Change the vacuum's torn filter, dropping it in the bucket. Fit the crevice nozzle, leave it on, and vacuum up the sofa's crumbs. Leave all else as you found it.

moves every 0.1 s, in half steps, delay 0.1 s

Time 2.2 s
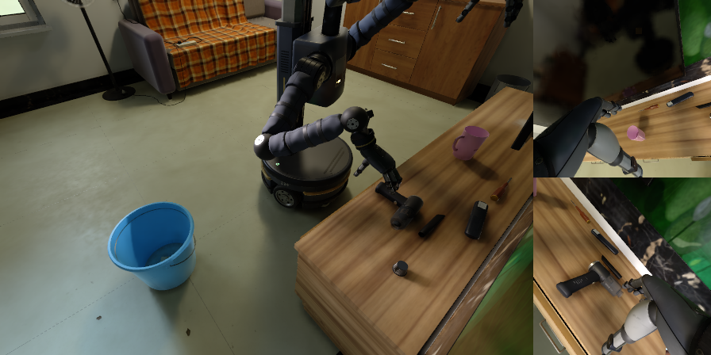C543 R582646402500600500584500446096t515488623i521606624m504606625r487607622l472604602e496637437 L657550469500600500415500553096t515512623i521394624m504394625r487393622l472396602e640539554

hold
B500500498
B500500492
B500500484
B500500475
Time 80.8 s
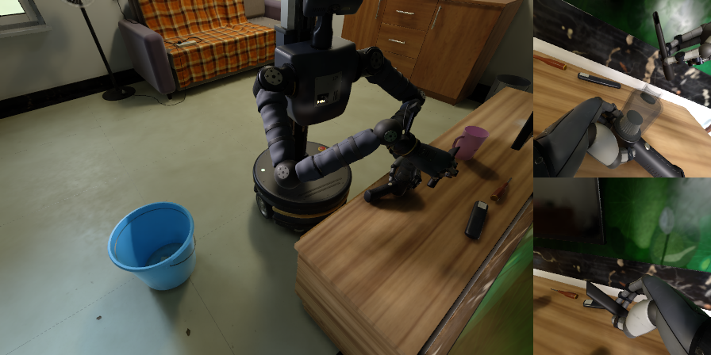C543 R625629399563573526559476423017t516529624i523562625m506561626r490543556l478542551e511646409 L619669422454550427416500554046t515486624i520426626m504424625r487426622l473428609e668644535

R481480548514496467500
R482484550514496467500
R482486552514496466500
R484488551512496466500
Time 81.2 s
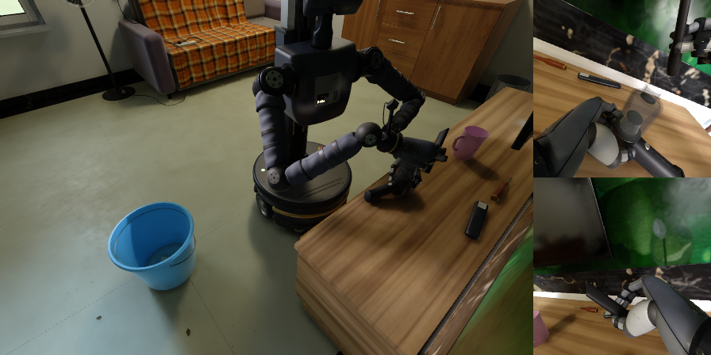C543 R621623411580548536554469422017t515529625i524561625m506561626r490543556l478542551e505658418 L619669422454550427416500554046t515486624i520426626m504424625r487426622l473428609e668644535

R486494549513494468500
R487502545513494468500
R487514540513496468500
R490526533513496470500
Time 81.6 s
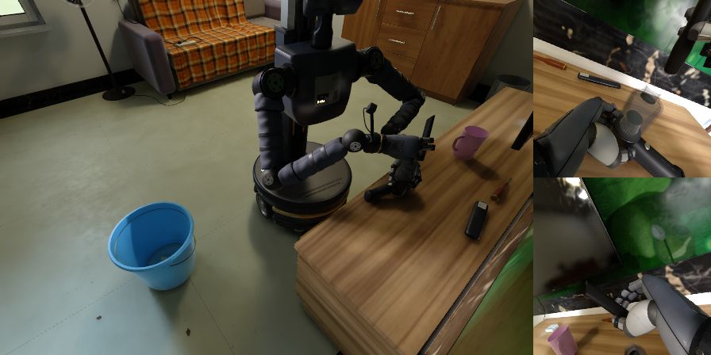C543 R619622421587527541549464421017t515529625i524561625m506561626r490543556l478542551e500668432 L619669422454550427416500554046t515486624i520426626m504424625r487426622l473428609e668644535

R494524524509498479500
R497512511504500491500
hold
hold
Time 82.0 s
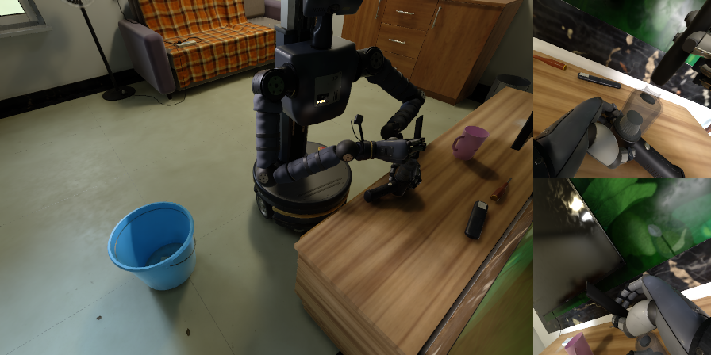C543 R617626425589513543545462419017t515529625i524561625m506561626r490543556l478542551e497672438 L619669422454550427416500554046t515486624i520426626m504424625r487426622l473428609e668644535

hold
R500506500498502507500
R500512502495504512500
R500510502
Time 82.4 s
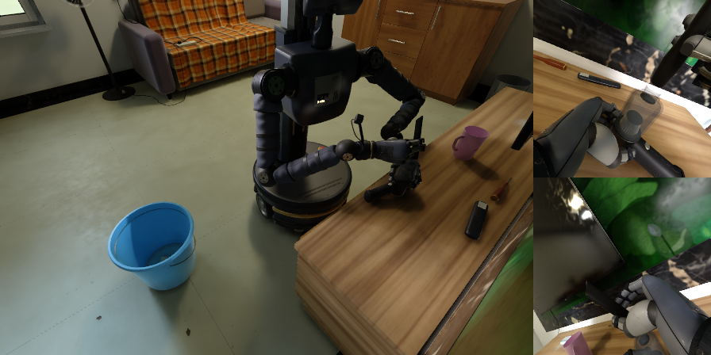C543 R617627425589518542545463419017t515529625i524561625m506561626r490543556l478542551e497672438 L619669422454550427416500554046t515486624i520426626m504424625r487426622l473428609e668644535

R500508502499502502500 Lt500463490i500520495
R499506504
R498502509
R500502508
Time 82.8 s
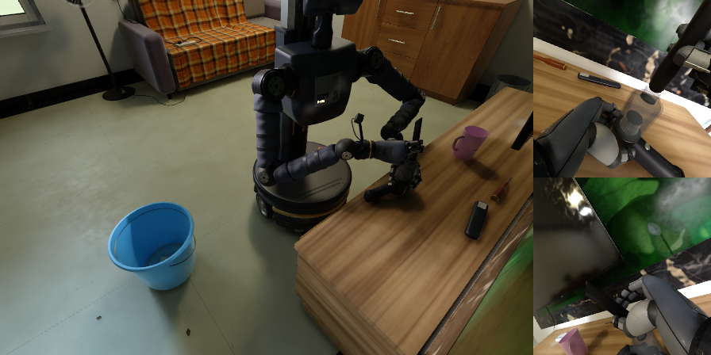C543 R617628426589519541545463419017t515529625i524561625m506561626r490543556l478542551e497673440 L619669422454550427416500554046t514486624i521426626m505424625r487426622l473428609e668644535

R500502506504500501500
R500502500515500502500e503502503
R501500496523500502500
R501502489530498503500m499484492
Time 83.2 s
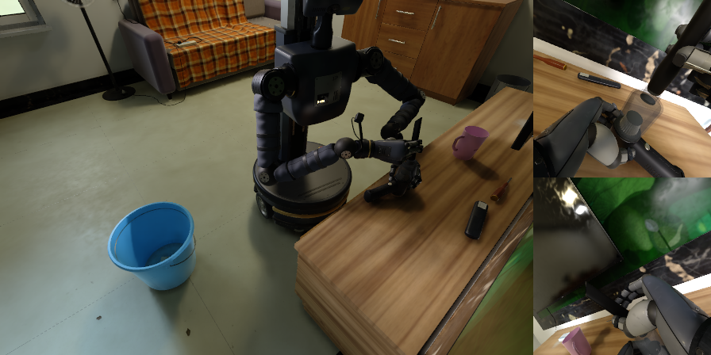C543 R617629426589516543545472416017t515529625i524561625m506561626r490543556l478542551e498674442 L619669422454550427416500554046t514486624i521426626m505424625r487426622l473428609e668644535

R502504485534498504500
R503506481534500506500e510500498
R501508481530500505500e501496487
R502508485519500503500e497494486
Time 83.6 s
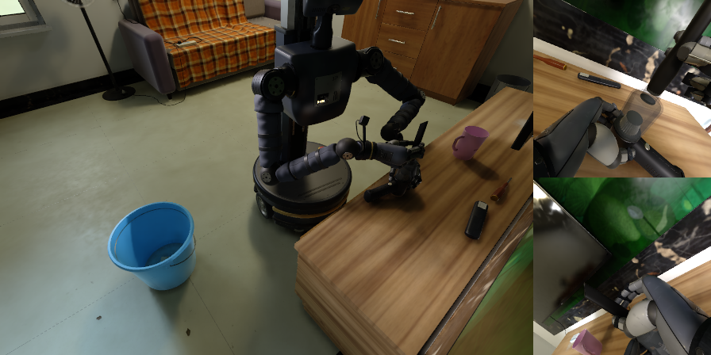C543 R618629422588506546547496412017t515529625i524561625m507561626r490543556l478542551e500673441 L619669422454550427416500554046t514486624i521426626m505424625r487426622l473428609e668644535

R501508489 Lt502463490m500511497
hold
hold
hold
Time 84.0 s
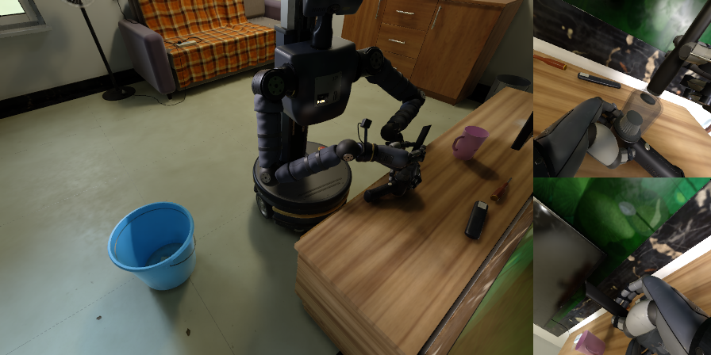C543 R618629422588506546547498412017t516529625i524561625m507561625r490543556l478542551e500673440 L619669422454550427416500554046t514486624i521426626m504424625r487426622l473428609e668644535

R502510500
R502516500499500502500
R500520500
R500516500499500502500
R500508500
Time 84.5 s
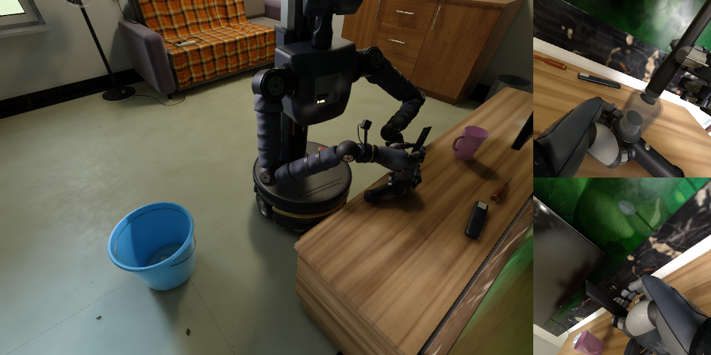C543 R618630421588506546547497412017t517529625i524562625m507561625r490543556l478542551e499673440 L619669422454550427416500554046t514486624i521426626m504424625r487426622l473428609e668644535

R502502500t498519493i498492497m499488494
R502502500t499507498i499497499m499496498
R500502500500500500500t500499500i500501500m500501500
Rt500498500i500502500m500502500
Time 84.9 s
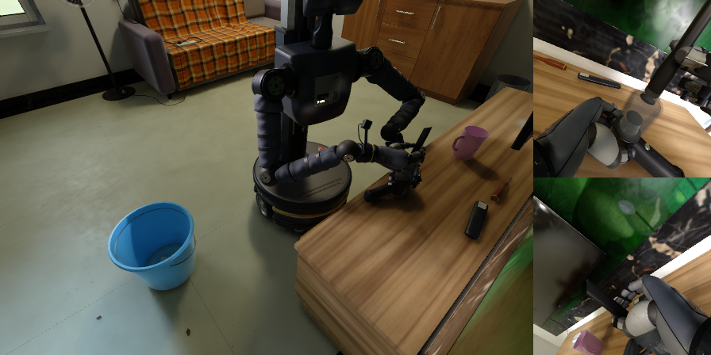C543 R618630421588507547547498412018t517529625i524562625m507561625r490543556l478542551e499673440 L619669422454550427416500554046t514486624i521426626m504424625r487426622l473428609e668644535

Rt500497500i500503500m500503500
Rt500496500i500504500m500504500
R500500500t499490500i500511500m500513500r500498504l500498504
Rt499492500r500499504l500499503
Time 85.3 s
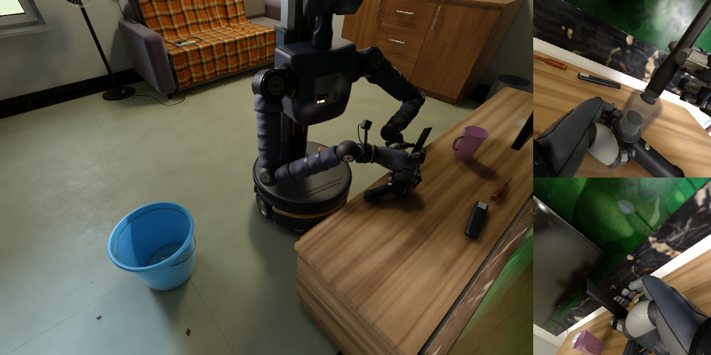C543 R618631421588507547547498412026t517525625i524566625m507565626r490543556l478542551e499673440 L619669422454550427416500554046t514486624i521426626m504424625r487426622l473428609e668644535

Rm499508500r500498507l501498506
Rt499499500l501500503
Rr500500504l500500503 Lt503463490
Rr500500502l500500502
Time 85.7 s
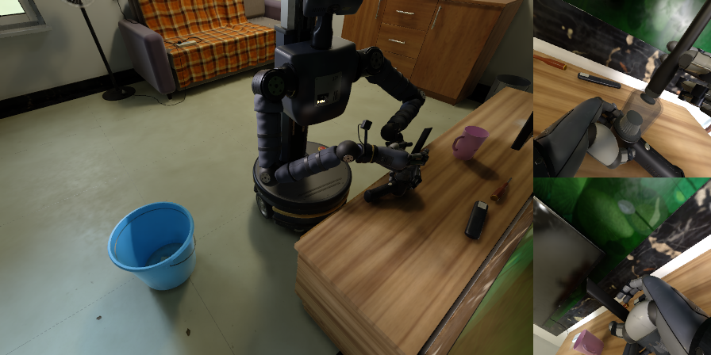C543 R618631421588507546547498412042t516518625i524575625m506575626r490541563l479540557e499673440 L619669422454550427416500554046t514486624i521426626m504424625r487426622l473428609e668644535

R498498499r500500502
R481490488
R466484473r500500502l500500501
R477480456
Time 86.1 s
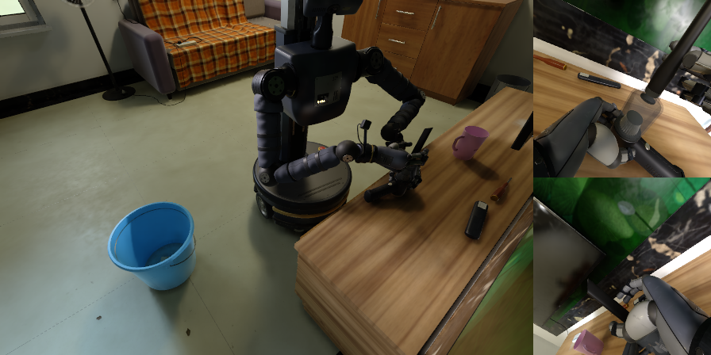C543 R615629419588507546547498412042t515518625i524575625m506575626r490541565l478540558e496671437 L619669422454550427416500554046t514486624i521426626m504424625r487426622l473428609e668644535

R493480448
R501488465l501499501
R501496487r500499500
hold
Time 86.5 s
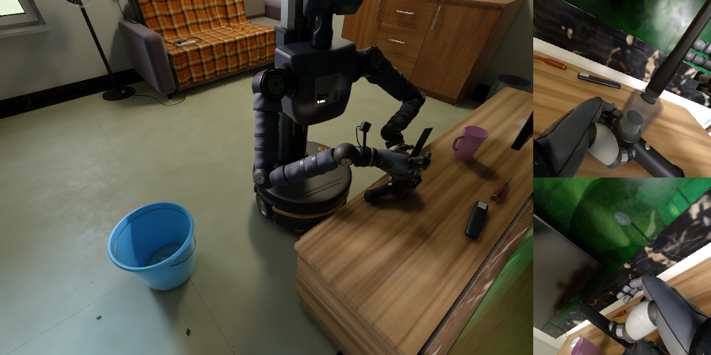C543 R613626411588507547547498412042t515518625i524575625m506575626r490541566l479539559e495668431 L619669422454550427416500554046t515486624i521426626m504424625r487426622l473428609e668644535

hold
Rt504502500i500504500m500501500
Rt528515498i501520499m500512502r500500505l500500501
Rt548537486i502541492m500534502r498507532l500500514
Rt549556469i502557478m499563487r494547553l492521540
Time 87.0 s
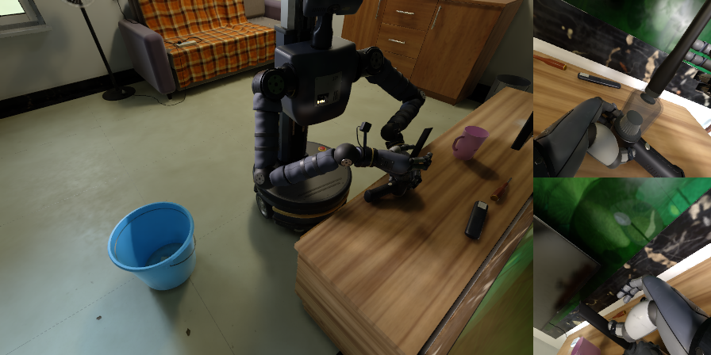C543 R613626411588507546547498412044t531525625i525587625m506582627r490539569l479539560e495668431 L619669422454550427416500554046t515486624i521426626m504424625r487426622l473428609e668644535

Rt522565456i501547475m498562477r490592535l481563537
Rt495554460i500524483m498537481r491594504l480582511
Rt486532476i500507493m499513490r499563478l487560491
Rt489515488i500505494m500508492r502523483l497528483
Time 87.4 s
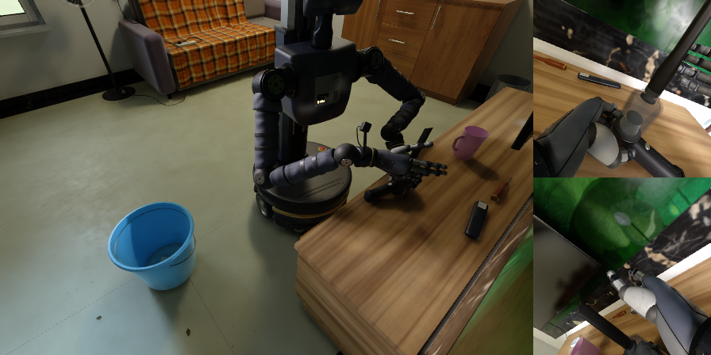C543 R613626411588507547547498412029t562599577i526639602m504647608r480637606l460614594e495668431 L619669422454550427416500554046t515486624i521426626m504424625r487426622l473428609e668644535

Rt494505498r502508491l501508492
R500496502492498502500t496502500m500505495l500505495 Lt501480497i500510498m500505499r500503499
R503492503479494505500 Lt499500500i500501500m500501500r500501500
R505490505471490507500t497501501 Lt500501500i500498500m500499500r500498500l500498500
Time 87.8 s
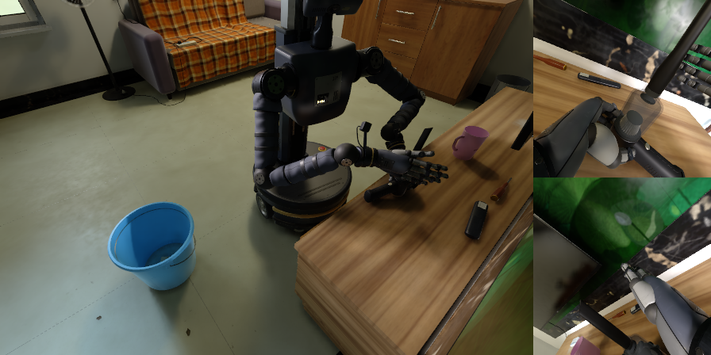C543 R613626411588510547548494412030t557604574i526643597m504653602r482644598l460622586e494666428 L619669422454550427416500554047t514487624i521426626m504424625r487426622l473428609e668644535

R506488507469490508500 Lt500502500i500497500m500497500r500497500l500497500
R506488507469490508500 Lt500502500i500496500m500496500r500495500l500495500
R506488507469488508500t497501500 Lt500506500i500492500m500492500r500492500l500488500
R506488507469488508500t496501500 Lt500508500i500489500m500491500r500489500l500487500
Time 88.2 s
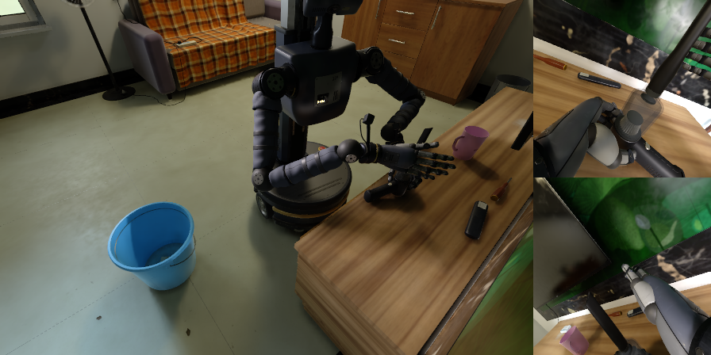C543 R615624413583527550556477420029t555604575i526644596m504653602r482645597l460623585e493658418 L619669422454550427416500554054t514490624i521422626m504420625r487422622l473424609e668644535

R508488506467490508500t497501500 Lt501505500i500492500
R511488510467490508500t502499500 L500494500496498501500i500495500m500496500r500494500l500495500
R511488510469490508500t504499500 L498486500489494505500m500498500
R511488512469490508500 L498478500484490508500t500502500i500497500m500497500r500496500l500497499
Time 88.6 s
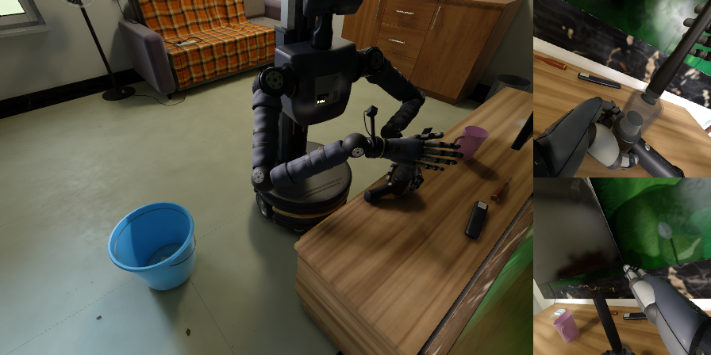C543 R616622415576544547564462433029t553605575i526644596m504653602r482645597l460623585e495650411 L619668422454548425415501553069t515496624i521412626m504412625r487412622l473411609e667645535

R514488513469490508500 L498474499480486511500l500496499
R516488513469490508500 L498474499478484512500t500502500i500497499m500497500r500497500l500496498
R516490515469488508500t501500500 L497476497478482510500
R516490515469488510500 L497480495479480507500t500499500i500499500m500499500l500499500e450554506
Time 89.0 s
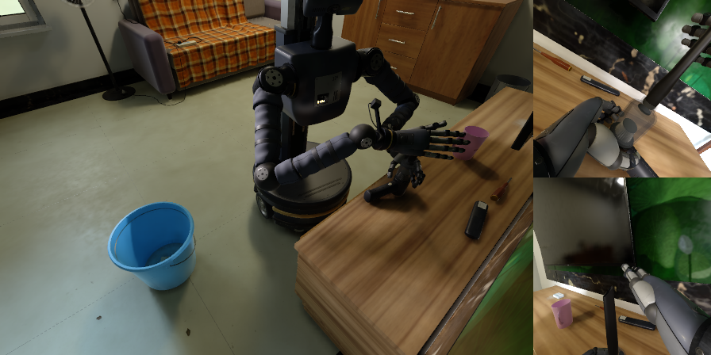C543 R619620417570559541571452449030t556604575i526644596m504653602r482645597l460623585e499642405 L619662421460532414410501543073t515498624i521409626m504409625r487408622l473408608e661652537

R518490514469490510500t501500500 L497486495481476507500t500499500e434566506
R520488515467490508500t497501500 L499492494484474504500t500496500i500503500m500501500r500502500l500501501e428564500
R521490517467490506500t497501500 L498496492486472501500t500488500i500507500m500503500e432554490
R518490516469490508500t501500500 L498498492486470501500t500497500i500499500m500501500r500503500l500502501e435546481
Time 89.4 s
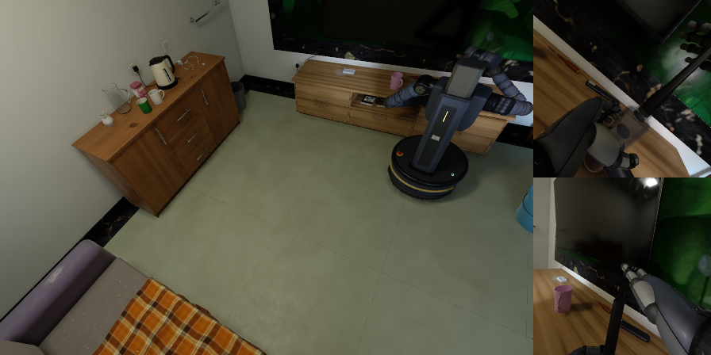C551 R820813717450573547501447585029t555604575i526644596m504653602r482645597l460623585e882829615 L822854713598519512512502401071t515496624i521410626m504409625r487409622l473407608e703860696

R478490511504490468500t501500500 L510500501502470486500t500501500i500499500m500502500
R476490511504490468500 L510498501502472486500t500504500i500500499m500502500r500502500l500502501
R476490513504490468500t501500500 L510498501504472486500i500502500
R478492513504488468500 L510498501504470488500t500499500i500499500m500501500r500502500l500502501
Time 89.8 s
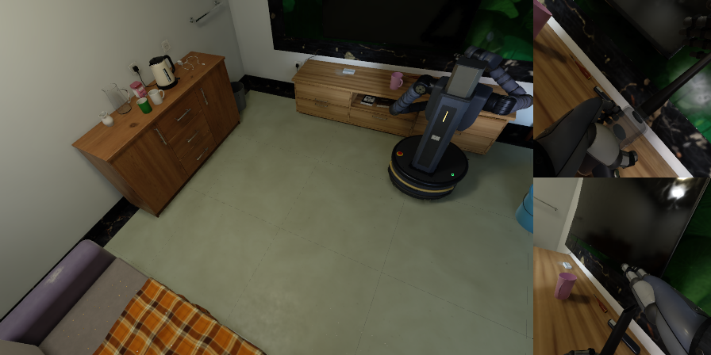C551 R816812720465582546481446582029t556604574i526644596m504653602r482645597l460623585e882820622 L824853715594508534534502406067t515494624i521412625m504412625r487411622l473409609e713869685

R478492511504488468500 L510498501504470488500t500490500i500503501m500502500
R483492508503492474500t499500500 L508498501501478490500t500499500i500501500m500501500
Rt498501500 L504498501t500490500i500507500m500504500
L502498500500498498500t500504500i500501500m500501500l499499500
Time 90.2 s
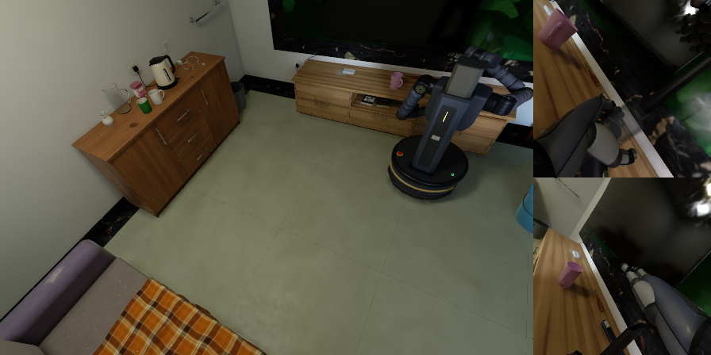C551 R812810722480587546465450579030t558603574i526644596m504653602r482645597l460623585e881814627 L826852716586500551551500414061t515489625i521413626m504413626r487413622l473412609e722872678

R500500500t499500500 Lt500504500
Lt500497500i500504500m500505500r500505500l500502500
Lt500496500i500504500l500503500
Rt500501500 Lt500496500m500505500r500505500l500503500
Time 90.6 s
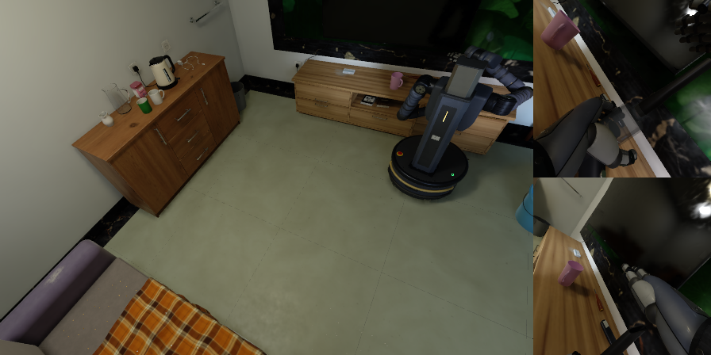C551 R812810722479586546465450579030t556604574i526644596m504653602r482645597l460623585e881814627 L826852716586500551551500414056t515488625i521417626m504417626r487415622l473413610e722872678

Lt500496500i500505500m500505500r500505500l500503500
Li500505500m500505500r500505500l500504500
Li500505500m500505500r500505500
Rt500499500 Lt500496500i500506500m500505500r500505500l500503500
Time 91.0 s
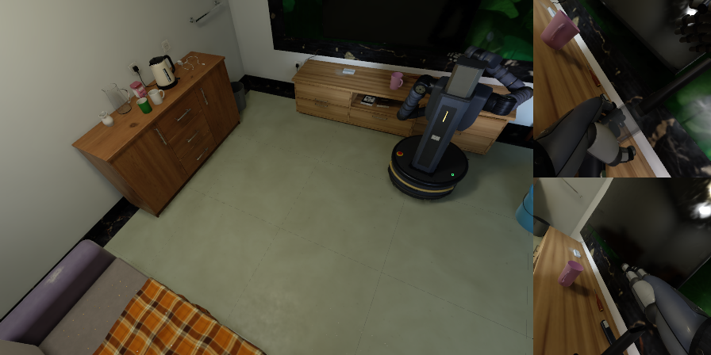C551 R812810722479586546465450579029t556604574i526644596m504653602r482645597l460623585e880814627 L826852716586500551551500414045t515484625i521423626m504423626r487421622l473417610e722872678

Rt500499500 Lt500496500i500506500m500506500r500505500l500503500
Rt500500501 Lt500496500i500506500m500506500r500505500l500503500
Lt500496500i500506500m500506500r500505500l500503500
Lt500495500i500506500m500506500r500505500l500503500
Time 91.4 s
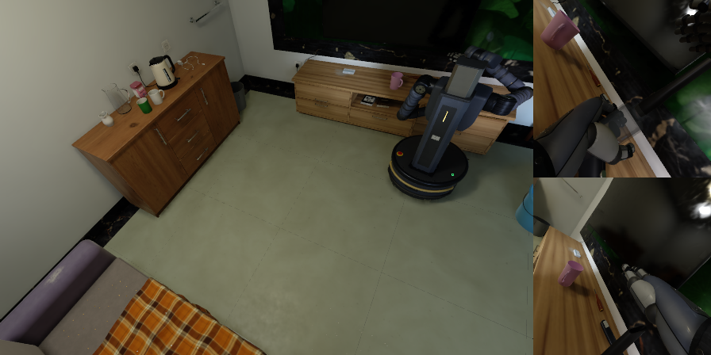C551 R812810722479586546465450579030t556604575i526644596m504653602r482645597l460623585e880814627 L826852716586500551551500414033t515479625i521431626m504431626r487428622l473421610e722872678

Lt500495500i500507500m500506500r500505500l500503500
Lt500500499i500501500m500506500r500506500l500503500
Lm500506499r500506500l499503500
Lm500506500r500506500l500503500
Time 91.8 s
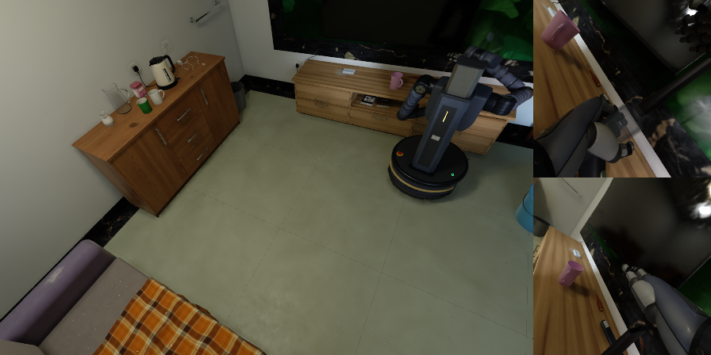C551 R812810722479586546465450579030t555604575i526644596m504653602r482645597l460623585e880814627 L826852716586500551551500414028t515478624i521433626m504437626r487434622l473425610e722872678

Lm500505500r500506500l500504500
Lm500505500r500506500l500499500
Lt500500501m500505500r500506500
Lm500505500r500501500
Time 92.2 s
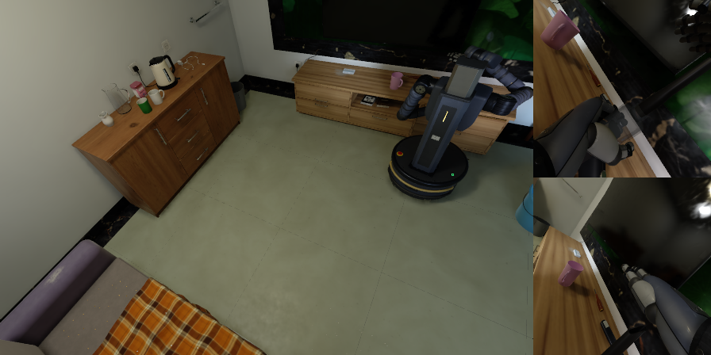C551 R812810722479586546465450579030t555604575i526644596m504653602r482645597l460623585e881814627 L826852716586500551551500414025t515479624i521433626m504444625r487440622l472426610e722872678

Lm500505500
Lt501487497i500508498m500502498r500504499
Lt502474494i500514496m500504497r501504498
Lt503466489i499517494m500506495r501505498l500501500
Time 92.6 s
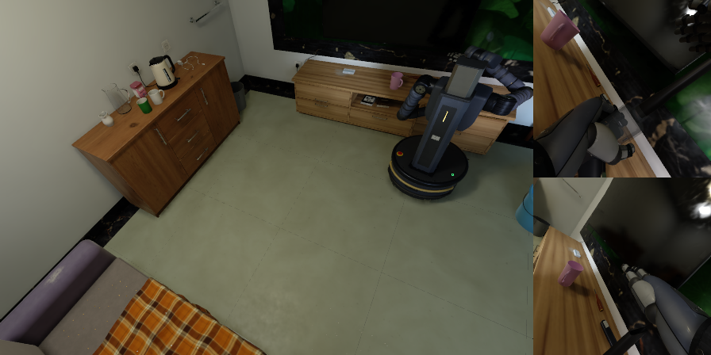C551 R812810722479586546465450579030t555604575i526644596m504653602r482645597l460623585e881814627 L826852716586500551551500414019t516476624i521437625m504447625r487442622l472425610e722872678

Lt502471491m500507496r501506498
Lt502474492i499513496
Lt501477493r500506498
Ll500501500
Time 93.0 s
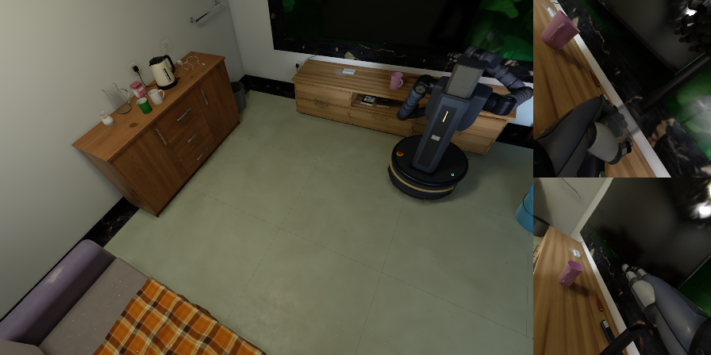C551 R812810722479586546465450579030t555604575i526644596m504653602r482645597l460623585e881814627 L826852716586500551551500414014t516472622i520438624m504448623r487442622l472426610e722872678

hold
hold
hold
R506526513e501508496
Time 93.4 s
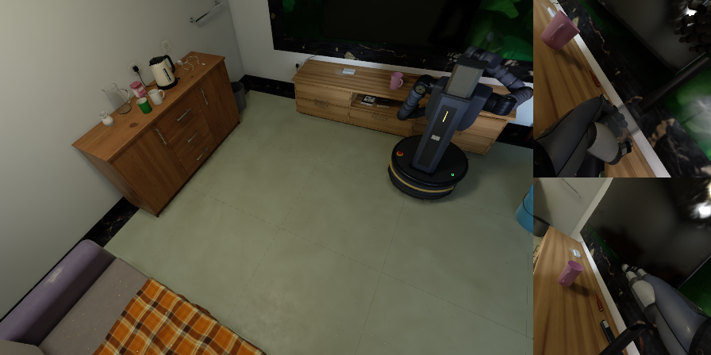C551 R812810722479586546465450579030t555604575i526644596m504653602r482645597l460623585e881814627 L826852716586500551551500414014t516472622i520438624m503448623r487443621l472426610e722872678

R513550524
R512548520
R503532506
R500522500
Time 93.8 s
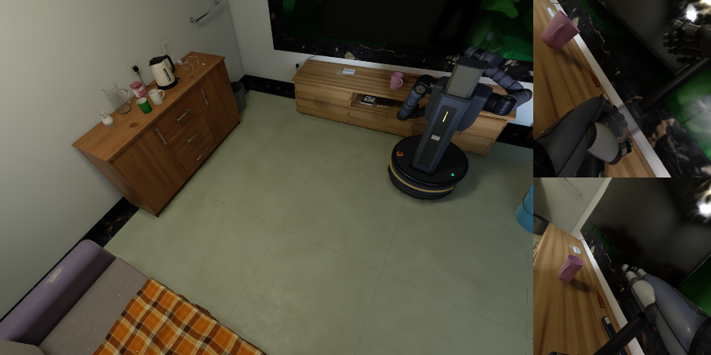C551 R814819726479586546465450579030t555604575i526644596m504653602r482645597l460623585e880818626 L826852716586500551551500414014t516472622i520438624m503448623r487443621l472426610e722872678

R500520500 Lt500477493i500514496r501505498l501501500
R500514498
R499510494
R499510492
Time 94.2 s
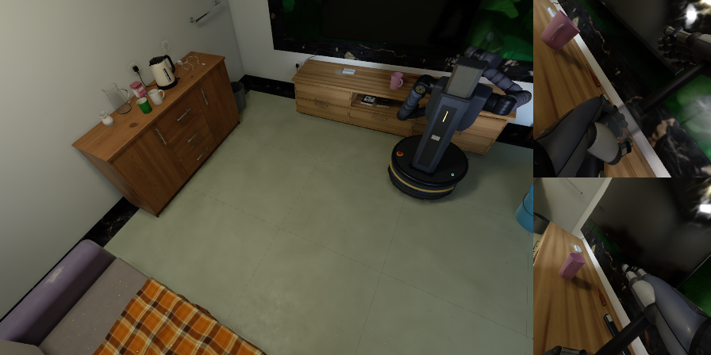C551 R814822725479586546465450579030t555604575i526644596m504653602r482645597l460623585e880820625 L826852715586500551551500414014t516472622i521438624m503448623r487443621l473427610e722872678

R497512494
R497518496
R499524496t500500499
R500530498
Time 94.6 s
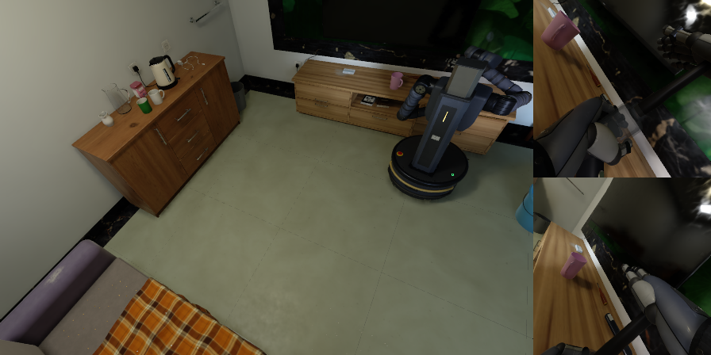C551 R814823724480587546464450579030t555604575i526644596m504653602r482645597l460623585e880821624 L826852715586500551551500414014t515473622i521439624m504448623r487443621l473427610e722872678

R498534498
R498532500t499501500
Rt502500500 Lt500476493m501505498
Rt501500500
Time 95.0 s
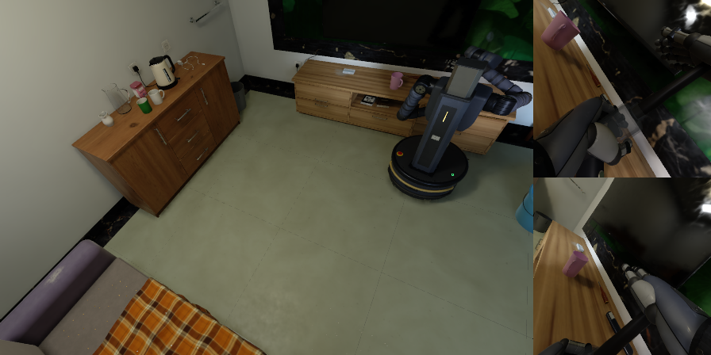C551 R814824723481587545464451579029t556604574i526644596m504653602r482645597l460623585e880821624 L826852715586499551551500414014t515473622i521439624m504448623r487443621l473427610e722872678

R500526502
R500520502t501500500
R500490502t499500500
R502454502t499500500
R507432493501502508500t500500501
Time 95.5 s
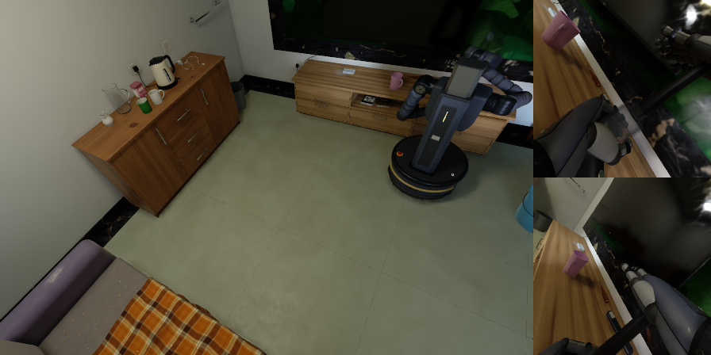C551 R814820723480587545465451580030t557603574i526644596m504653602r482645597l460623585e880819625 L826852716586500551551500414014t515473622i521439624m504448623r487443621l473427610e722872678

R515436480496504512500t499500500 L500498500
R531458466490506519500t499501500 L500486500e503496510
R542476453483508524500 L500470500t501477493i499513496m500504499r501504499
R547486446481510526500 L500462502500502500500
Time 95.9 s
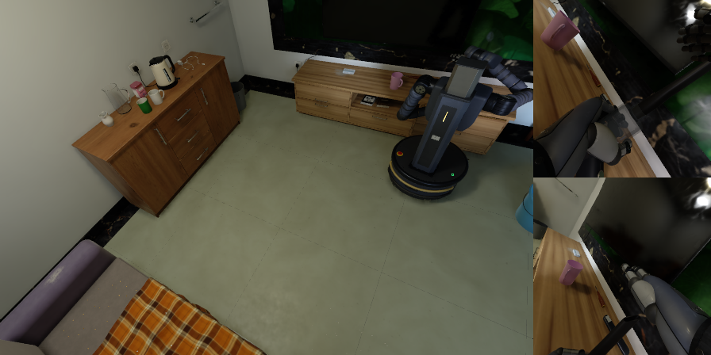C551 R820810716470587539475453585030t556604574i526644596m504653602r482645597l460623585e885815620 L826849716586500551551500414014t514473622i521439624m504448624r487442621l473426609e723872679

R550490444481510526500 L499458508498506498500
R550496444480510528500e526498437 L500456518495512495500
R550500444478510527500 L500454530493518493500t503477494m501506497
R550504444478510527500 L499452540489524491500
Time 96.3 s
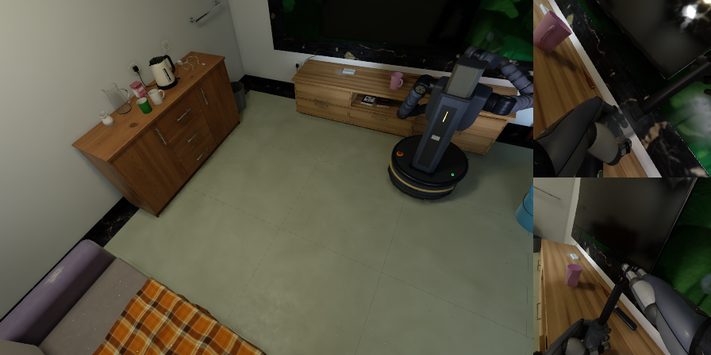C551 R829809705457585530489462592029t556604574i526644596m504653602r482645597l460623585e891815606 L826841718589499545545497411014t514472622i521439624m504447624r488442621l473426609e721870685

R549508446478510527500 L498450548487530490500
R550510444478510527500 L500450550487532490500e464474542
R548512444480510528500 L499450552487532488500i500512496m500504498r500505498l500501500e468480526
R548512444480510528500 L498450550487532488500e472478529
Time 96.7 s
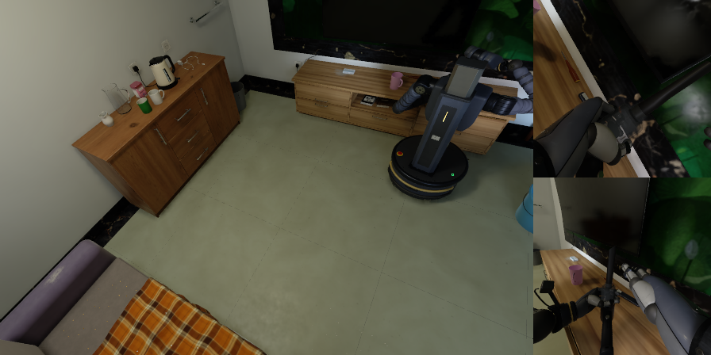C551 R841811690440577521505478597029t556604574i526644596m504653602r482645597l460623585e893817590 L826829730598494521520484403014t514473622i521439624m504448624r488442621l473426609e714865694

R550514444478510527500 L498452548489530489500e475474535
R550514444478510527500 L498470530493518493500e487482525
R550514444480510528500 Le497494510
R550514442481510526500 L500498500
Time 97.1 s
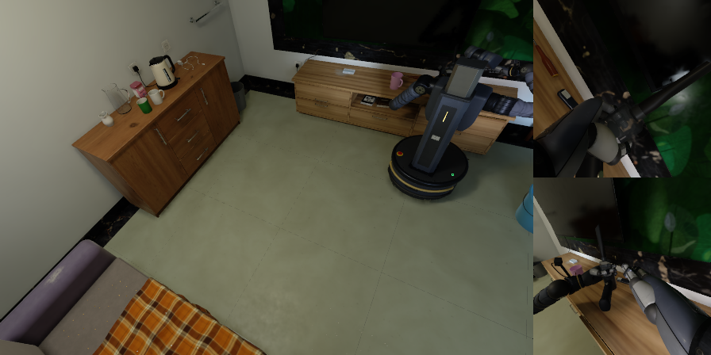C551 R850813679427567515515494599029t556604574i526644596m504653602r482645597l460623585e893818574 L826822736599489507505479402014t514473622i521439623m504448624r487442621l473426609e711861699

R548514442479508525500
R548512444478508527500
R545512447481510526500
R526508467488506515500
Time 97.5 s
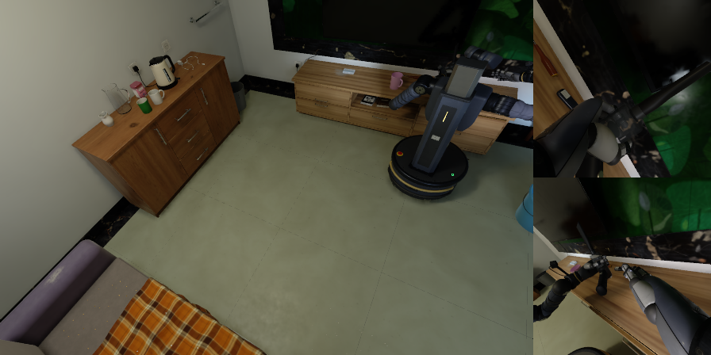C551 R860815666416553512522513597029t556604574i526644596m504653602r482645597l460623585e891816560 L826822736599489508505479402014t514473622i521439623m504448624r487442621l473426609e711861699

R507502489
hold
R500500500500500500500 Lt504477494i499511497
Ri500500501
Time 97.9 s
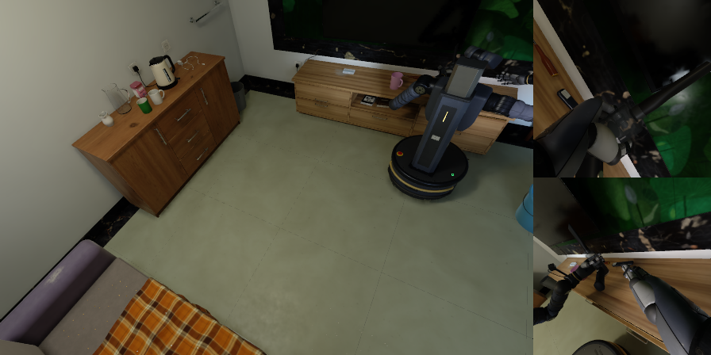C551 R862816663414549512523517596029t556604574i526644596m504653602r482645597l460623585e891815558 L826822736599489508505479402014t514473622i521439623m504448624r487442621l473426609e711861699

Rt500498503i501496505m500491508r500499502
Rt499491511i502487513m500446525r501476518l501491508
Rt493484516i502474520m501399504r505421518l507454520
Rt483479516i502473518m501401461r508396479l515420498
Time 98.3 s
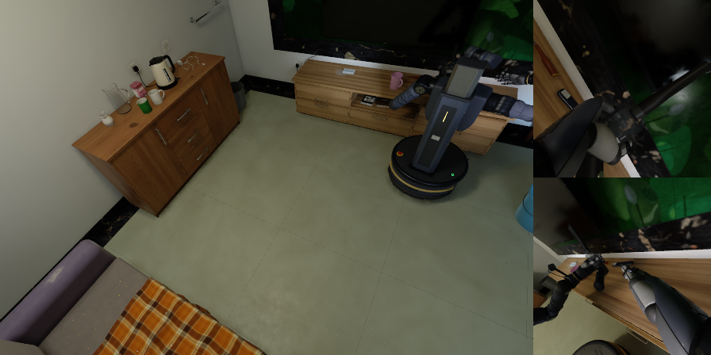C551 R862816663414549512523517596015t555599581i528636605m505623622r483632609l461618590e891815558 L826822736599489508505479402014t515472622i521438624m504448624r487442621l472426609e711861699

Rt479482512m500439442r507420444l517426463
Rt485490504i500490505m500483455r503468444l517461451
Rt492497499i500495503r501496476l507494469
Rt499498501m500500493r500500496l499500489
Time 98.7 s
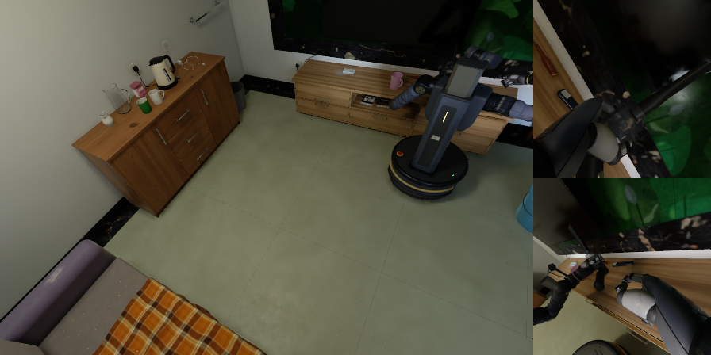C551 R862816663414549512523517596000t534580595i529612620m505540568r490537563l479537560e891815558 L826822736599489508505479402014t515472622i521438624m504448624r487442621l472426609e711861699

R500498500t500498501r500500498l499500498
R500490500t500497501r500501496l500500498e500488500 L500488500e500490500
R500474500t500498500e500472500 L500474500e500474500
R500466500e500464500 L498464498e500464502
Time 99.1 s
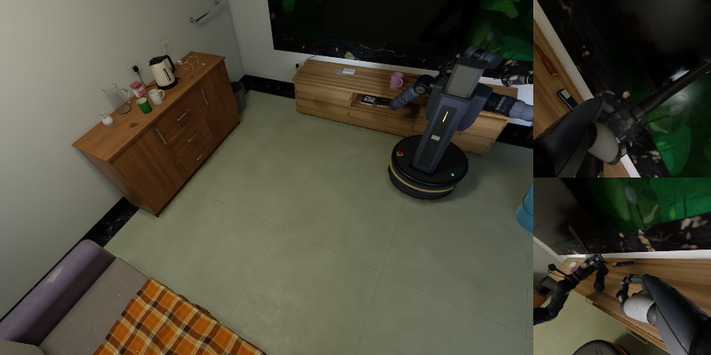C551 R862814663414549512523517596000t533578595i529610622m505540564r490537560l478537555e891812559 L826820736599489508505479402014t515472622i521438624m504448624r487442621l472426609e711858699

R498470500e500468500 L498468498e500466502
R500482500e500480500 L500480500e500480500
Rt499500500 Le500494500
hold
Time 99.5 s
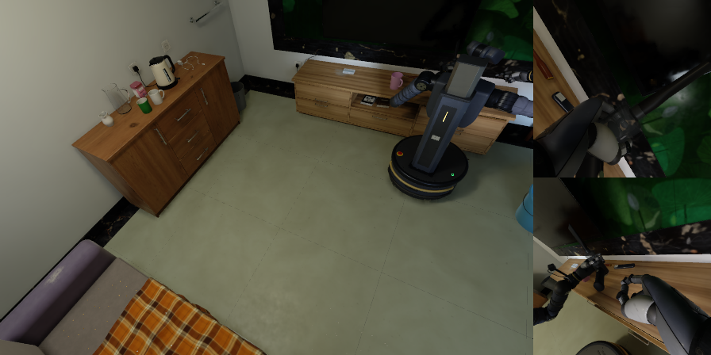C551 R862809664414549512523517596000t533578595i529610622m505540564r490537559l478537555e891808558 L826815736599489508505479402014t515472622i521438624m504448624r487442621l472426609e711854699

hold
hold
Lt502478494m501504499r500504499l500501499
B500500501
B500500506
